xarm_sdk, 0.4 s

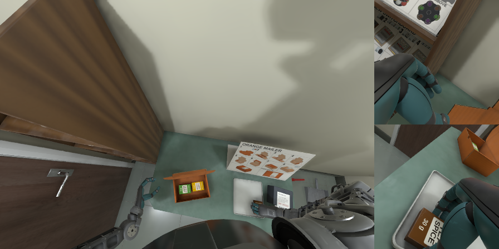R -102 -421 845, 0 -1 -100, 34 94 -1, 52, tips 15 8 124, 21 74 125, 4 75 125, -13 73 122. L 192 178 1007, 31 -81 -50, -93 -37 1, 36, tips 15 -21 125, 21 -72 125, 4 -73 125, -13 -73 122. Base. Head -12 69. Camera 215 -12 1809, 35 -8 -93, -21 -98 0
right.set_servo_cartesian([-101.6, -420.8, 845.4, -179.5, 0.1, 160.0])
right.set_gripper_position(462)
right.move_thumb(14.9, 7.6, 124.3)
right.move_index(20.7, 74.5, 125.3)
right.move_middle(3.9, 75.0, 124.8)
right.move_ring(-12.9, 73.3, 122.3)
left.set_servo_cartesian([192.3, 178.0, 1007.4, 179.1, -60.2, -67.7])
left.set_gripper_position(319)
left.move_thumb(14.9, -21.3, 124.6)
left.move_index(21.2, -72.0, 125.0)
left.move_middle(3.9, -72.7, 125.4)
left.move_ring(-12.8, -73.0, 121.9)
base.move(0.0, 0.0, 0.0)
head.move(-12.1, 68.8)

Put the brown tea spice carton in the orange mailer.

right.set_servo_cartesian([-98.8, -417.8, 881.8, -180.6, 0.3, 160.0])
right.set_gripper_position(307)
right.move_thumb(16.3, 30.3, 122.3)
right.move_index(20.7, 64.6, 123.3)
right.move_middle(3.9, 68.6, 123.9)
right.move_ring(-12.9, 70.3, 121.3)
left.set_servo_cartesian([192.5, 178.8, 1007.7, 179.1, -60.2, -67.8])
left.move_thumb(15.1, -21.4, 124.6)
left.move_index(21.2, -72.1, 125.0)
left.move_ring(-12.8, -73.5, 121.8)
